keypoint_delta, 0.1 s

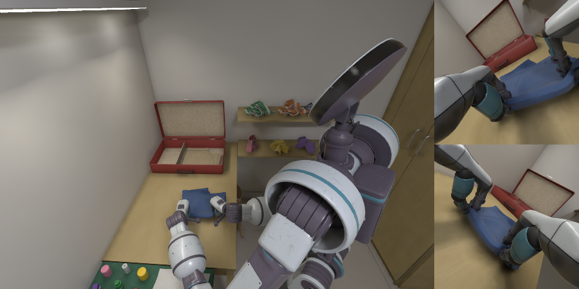R -67 1012 784, -15 95 27, -45 -31 84, 3, tips 22 40 154, 30 63 155, 5 65 155. L -240 1012 775, -4 95 30, 13 31 -94, 3, tips 21 -40 153, 34 -63 155, 6 -65 155. Base. Camera 1056, -3 56 83, 100 6 0

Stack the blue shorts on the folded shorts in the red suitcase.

R500473504498499504502501496t503530488i498479490m501489494 L501473505499499505500501496t503471489i495518492m501511495 B500500500
